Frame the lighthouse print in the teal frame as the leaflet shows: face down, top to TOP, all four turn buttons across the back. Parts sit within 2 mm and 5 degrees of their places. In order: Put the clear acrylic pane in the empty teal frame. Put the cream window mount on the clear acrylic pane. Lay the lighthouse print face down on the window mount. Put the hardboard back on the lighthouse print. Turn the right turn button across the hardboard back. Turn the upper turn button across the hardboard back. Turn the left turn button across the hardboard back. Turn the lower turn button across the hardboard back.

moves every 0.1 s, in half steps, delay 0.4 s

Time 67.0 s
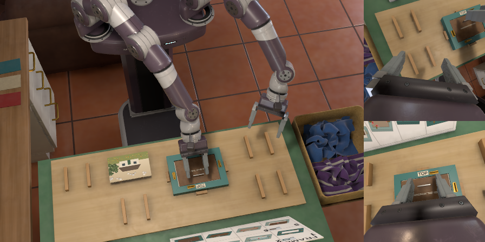C561 R515862398514575435402501480056e472768471 L579848433479583448407499536094e552759503

R449508493505502501500
R471504499
hold
R497498502500500500500
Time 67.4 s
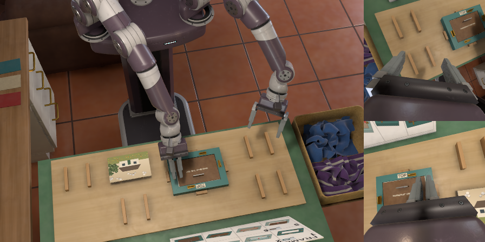C561 R496863395512580441402500481000e462765467 L579848433479583448407499536094e552759503

hold
R498498501
hold
hold
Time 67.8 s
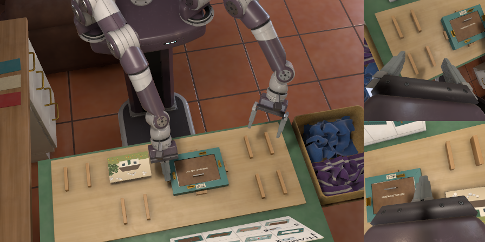C561 R491865394511581443402500481000e461765466 L579848433479583448407499535094e552759503

hold
R505518504499500503500
R512534504
R518528506
R522510505
R526500512
R528498516
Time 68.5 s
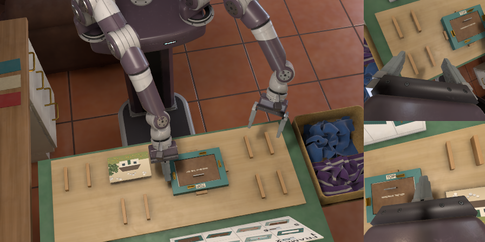C561 R492866394511581443402500481000e461766466 L579848433479583448407499535094e552759503

R529498520
R525500522
R518500517
R511496510
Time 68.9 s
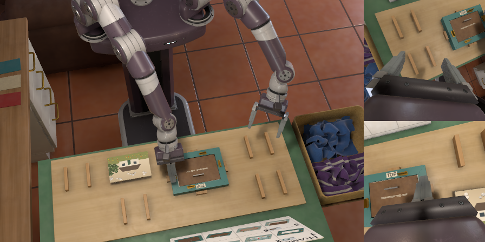C561 R497870395510581443402499481000e465770466 L579848433479583448407499535094e552759503

R517482490
R528472469497500499500
R544480450495500499500
R554494439495500499500
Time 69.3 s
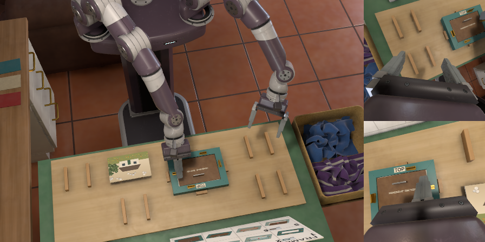C561 R502870399510581443402499481000e468770468 L579848433479583448407499535094e552759503

R550510447495500499500
R536518467
R516514495
R500504516
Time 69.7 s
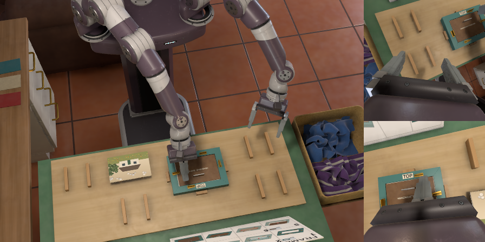C561 R510867391510580441402499481000e474772462 L579848433480583448406499535094e552759503

R490500527
R486500527
R481500523
R477500521
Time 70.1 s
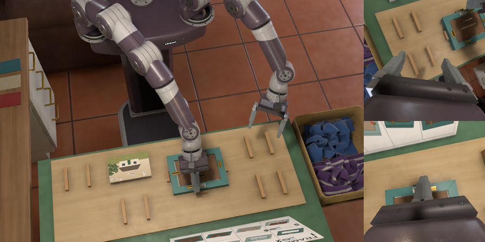C561 R517870386510579440402499481000e477777461 L579848433479583448407499535094e552759503

R479500515
R488496514
R510484520
R533472527
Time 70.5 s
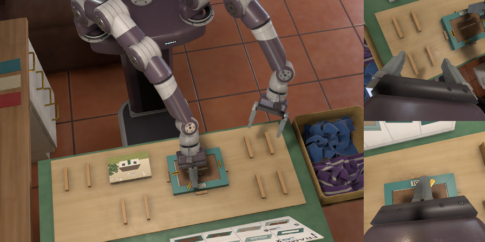C561 R515870390511579439402499481000e476776463 L579848433479583448407499536094e552759503

R555478541503500501500
R570490551
R576496557503500501500
R578498556503500501500
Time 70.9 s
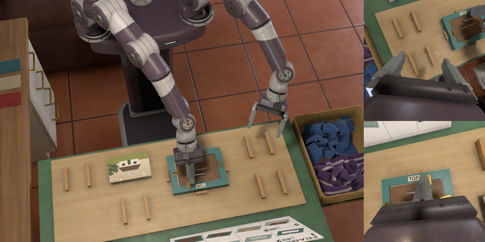C561 R513869393511579439402499481000e475773465 L579848433479583448407499536094e552759503

R572498553504500500500
R563498546
R549496536
R535498528502500499500
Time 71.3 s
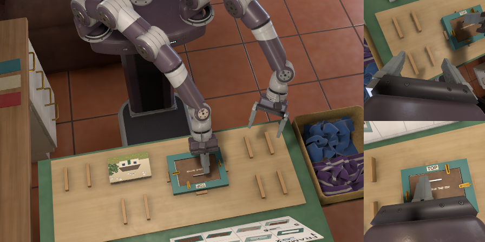C561 R528866403510580440402499481000e483772471 L579848433479583448407499535094e552759503

R517498516
hold
hold
hold
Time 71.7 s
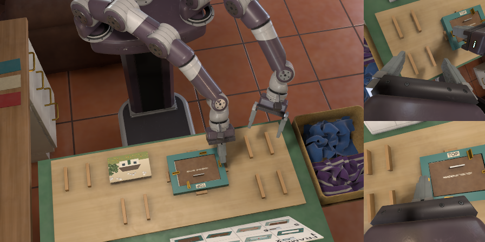C561 R541866412510581442402499482000e491776476 L579848433479583448407499535094e552759503

hold
hold
hold
hold
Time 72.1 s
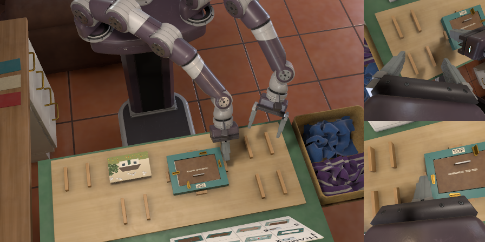C561 R544866414510581442402499482000e492777477 L579848433479583448407499535094e552759503

hold
R494510501
R490522499
R482518497
R475506497500500500500
R468500494
R466498490
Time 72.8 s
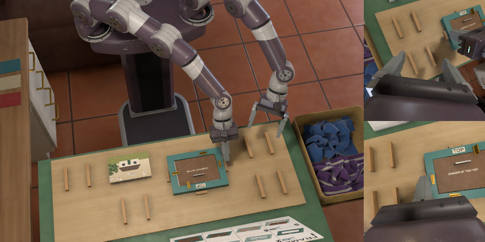C561 R543869414510581442402499482000e492778477 L579848433479583448407499535094e552759503

R466498486
R469500484
R477500488
R482496494
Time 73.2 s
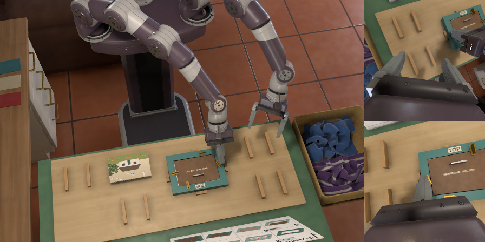C561 R539870412510581442402499481000e490777476 L579848433479583448407499535094e552759503

R477484512501500502500
R468472531
R453476554503500501500
R442492566505502501500
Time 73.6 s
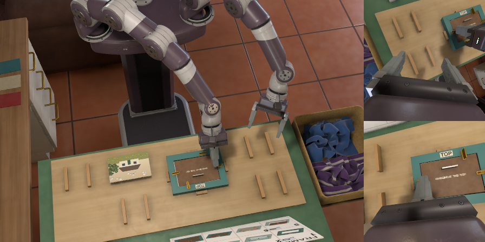C561 R533870409510581443402499482000e487775474 L579848433479583448407499536094e552759503

R445512556505502501500
R459524536505500501500
R480520510
R494508487
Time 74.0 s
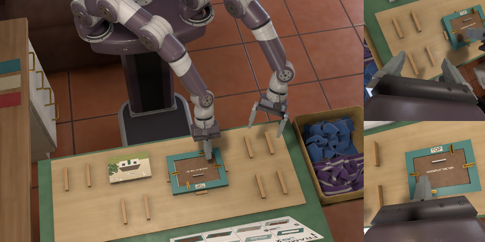C561 R526866417510582444402499481000e484767476 L579848433479583448407499536094e552759503

R504500476
R509498476
R513498478
R516500483
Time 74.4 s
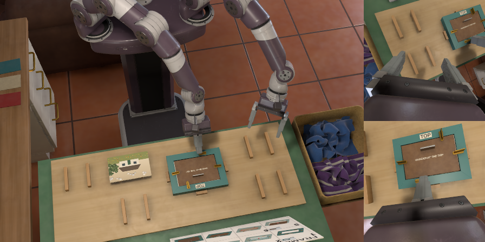C561 R520870422509584446402499482000e481765479 L579848433479583448407499536094e552759503

R513500487
R509496492
R502482496
R497470499
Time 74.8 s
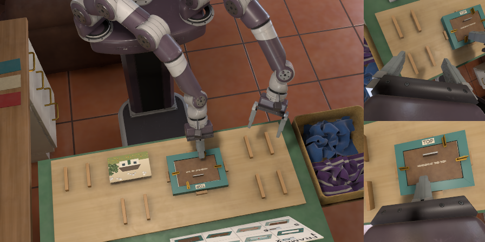C561 R522869417509584446402499482000e482766476 L579848433480583448407499535094e552759503

R496476500
R496490500
hold
hold
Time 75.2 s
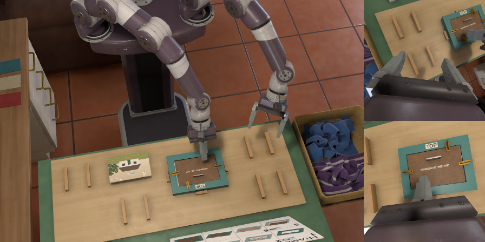C561 R524867415509584446402499482000e483765475 L579848433479583448407499535094e552759503

hold
hold
R492476510
R484454517
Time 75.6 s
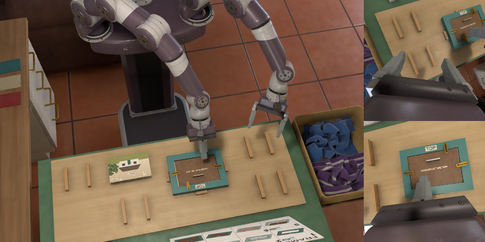C561 R524866415509584446402499482000e483764475 L579848433479583448407499535094e552759503

R469436526500496500500
R446434535500490500540
R428444539498486501540
R415460542500482500540
R417472541501482502540
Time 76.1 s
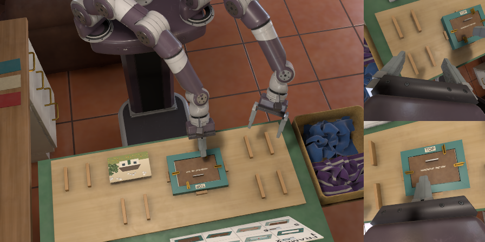C561 R523861417509584446402499481000e482760476 L579848433479583448407499536094e552759503

R425478538501484502540
R441484531501488502515
R457488521500490500500
R477494512
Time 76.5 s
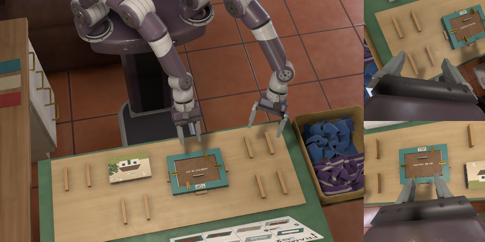C561 R507849426516583447405499470065e465744485 L579848433479583448407499536094e552759503

R489498504
hold
hold
hold
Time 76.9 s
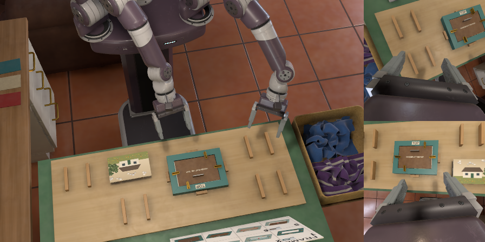C561 R497846431521583448408499462094e456741490 L579848433479583448407499536094e552759503

hold
hold
hold
R498498501
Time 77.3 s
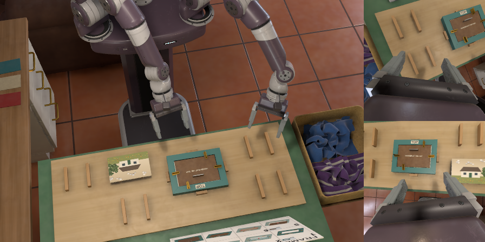C561 R497846431520583448408499462094e456741490 L579848433479583448407499536094e552759503

hold
hold
hold
hold
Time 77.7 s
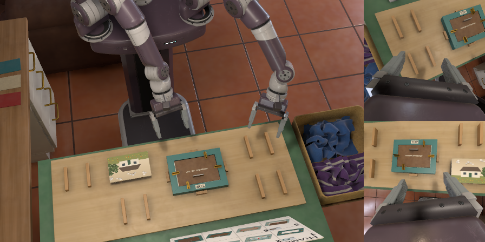C561 R496846431520583448408499462094e456741490 L579848433479583448407499535094e552759503

hold
hold
hold
hold
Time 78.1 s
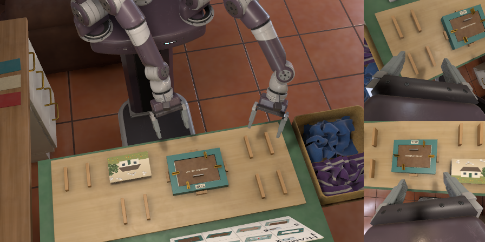C561 R497846431520583448408499462094e456741490 L579848433479583448407499535094e552759503

done
